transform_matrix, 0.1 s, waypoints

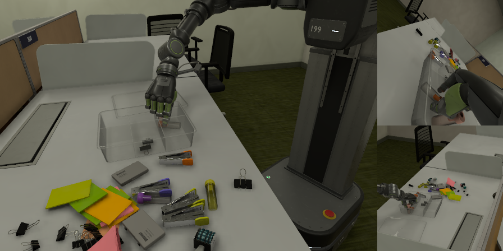R 567 -198 29, 17 4 -98, 71 69 15, 15, tips 16 28 114, 18 69 113, 6 50 71, -12 46 63, -26 44 58. Camera 912 377 381, -52 -70 -49, -79 61 -3
matrix: -0.687 0.706 0.172 0.567 0.721 0.692 0.040 -0.198 -0.090 0.151 -0.984 0.029; gripper: 0.015; thumb: 0.016 0.028 0.114; index: 0.018 0.069 0.113; middle: 0.006 0.050 0.071; ring: -0.012 0.046 0.063; little: -0.026 0.044 0.058

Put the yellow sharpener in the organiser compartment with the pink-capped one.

matrix: -0.687 0.706 0.171 0.567 0.721 0.692 0.040 -0.197 -0.090 0.151 -0.984 0.050; gripper: 0.016; index: 0.018 0.071 0.114; little: -0.026 0.044 0.057
